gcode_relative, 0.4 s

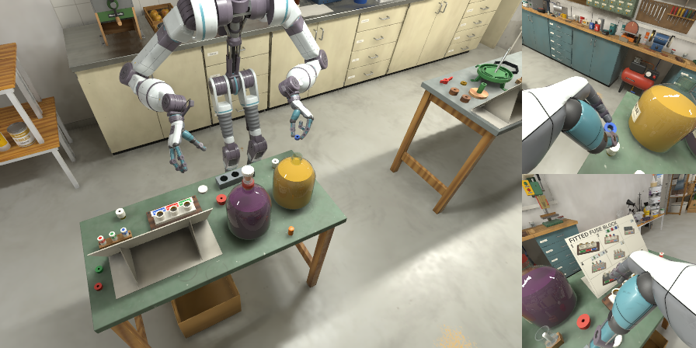R 481 -424 215, 53 37 -76, 58 -82 1, 119, tips 21 -14 152, 30 130 154, 6 130 155. L 499 97 166, 47 -54 -70, -75 -66 0, 10, tips 22 -37 154, 23 -80 155, 9 -54 84. Base. Camera 1487 -613 1185, -60 31 -74, 45 89 1

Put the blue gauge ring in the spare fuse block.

T2 G91 G1 X0.0 Y0.0 Z0.0 A0.0 B0.0 C0.0 S0.0
M100 (base) 1.6 -21.9 0.0
